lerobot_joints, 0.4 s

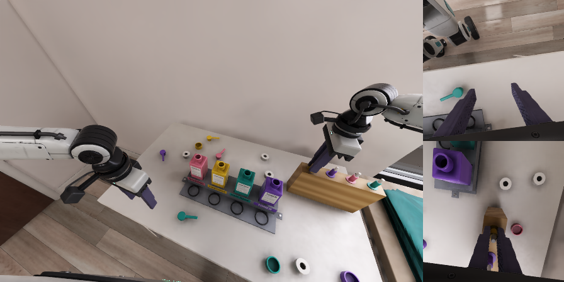R joints 99 58 -104 97 -86 83 -35, 475 -325 170, 0 0 -100, 96 -28 0, 14. L joints 109 63 -123 134 84 -72 53, 321 250 128, 0 0 -100, 28 96 0, 72. Torso joints 395. Base. Camera 151 8 587, 71 7 -71, 10 -100 0
{"right_j1.pos": 99.0, "right_j2.pos": 58.1, "right_j3.pos": -104.0, "right_j4.pos": 97.1, "right_j5.pos": -85.9, "right_j6.pos": 83.2, "right_j7.pos": -35.4, "right_grip.pos": 11, "left_j1.pos": 109.0, "left_j2.pos": 63.3, "left_j3.pos": -123.3, "left_j4.pos": 134.2, "left_j5.pos": 84.5, "left_j6.pos": -72.3, "left_j7.pos": 53.0, "left_grip.pos": 56, "t1.pos": 394.8, "forward.pos": 0.0, "left.pos": 0.0, "turn_left.pos": 0.0}

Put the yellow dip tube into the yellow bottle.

{"right_j1.pos": 100.7, "right_j2.pos": 58.2, "right_j3.pos": -102.9, "right_j4.pos": 97.1, "right_j5.pos": -84.8, "right_j6.pos": 85.5, "right_j7.pos": -35.4, "right_grip.pos": 8, "left_j1.pos": 109.0, "left_j2.pos": 63.4, "left_j3.pos": -123.4, "left_j4.pos": 134.2, "left_j5.pos": 84.4, "left_j6.pos": -72.3, "left_j7.pos": 53.0, "left_grip.pos": 56, "t1.pos": 394.9, "forward.pos": -0.1, "left.pos": 0.0, "turn_left.pos": 0.0}
